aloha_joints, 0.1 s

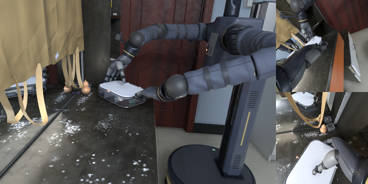R joints 89 -9 -94 64 -116 72 -56, 588 201 323, -1 53 -85, 80 -51 -33, 96, tips 15 -12 123, 21 109 123, 4 110 125, -13 109 121, -28 104 102. L joints 70 94 -94 106 149 -42 -88, 417 360 273, 16 -29 -94, -47 82 -33, 15, tips 69 -87 86, 30 -116 117, 6 -119 126, -19 -112 121, -43 -98 103. Torso joints 568. Camera 454 1135 621, 2 -94 -34, -100 -5 6
[1.221, 1.635, -1.639, 1.850, 2.605, -0.737, -1.537, 0.16, 0.069, -0.087, 0.086, 0.030, -0.116, 0.117, 0.006, -0.119, 0.126, -0.019, -0.112, 0.121, -0.043, -0.098, 0.103, 1.546, -0.164, -1.643, 1.123, -2.020, 1.256, -0.977, 1.00, 0.015, -0.012, 0.123, 0.021, 0.109, 0.123, 0.004, 0.110, 0.125, -0.013, 0.109, 0.121, -0.028, 0.104, 0.102, 0.568]

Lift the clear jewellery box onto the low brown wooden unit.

[1.223, 1.631, -1.635, 1.852, 2.604, -0.734, -1.533, 0.22, 0.069, -0.088, 0.086, 0.030, -0.115, 0.118, 0.003, -0.130, 0.121, -0.021, -0.122, 0.115, -0.043, -0.098, 0.103, 1.543, -0.167, -1.639, 1.128, -2.014, 1.253, -0.976, 0.95, 0.015, -0.012, 0.123, 0.021, 0.101, 0.126, 0.004, 0.100, 0.126, -0.013, 0.104, 0.122, -0.028, 0.104, 0.102, 0.568]
